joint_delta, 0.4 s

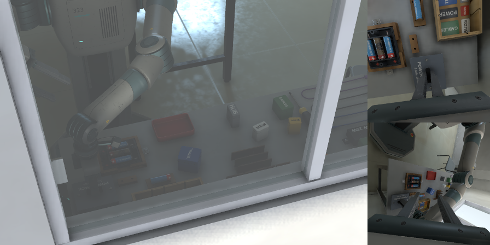R joints 99 54 -67 101 -51 81 -124, 554 -181 330, 0 71 -71, 0 71 71, 60. L joints 96 -12 -104 45 105 -84 -35, 705 -139 42, 1 0 -100, 100 0 1, 13. Torso joints 598. Base. Camera 1875 -185 1446, -68 19 -70, 28 96 -1

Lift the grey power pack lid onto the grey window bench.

R499500500500500500500500 L495500489501506512499487 B500500500
